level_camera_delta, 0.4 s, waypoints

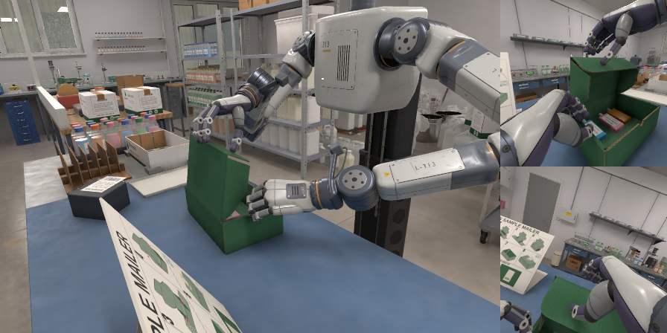R -78 187 676, -19 81 -55, -76 -48 -45, 58, tips 15 10 124, 21 84 126, 4 84 125, -13 84 122, -27 86 109. L 11 331 637, -48 67 56, 87 43 24, 16, tips 18 -34 123, 21 -65 126, 4 -65 126, -12 -66 122, -27 -67 109. Base. Camera 428, -2 35 94, 100 5 0

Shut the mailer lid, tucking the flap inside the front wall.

R542553526503500497504t498496500i500500500m500500500r500500500l500499500 L498504500500500500509t494510502i500499500m500500500r500500500l500500500 B500500500
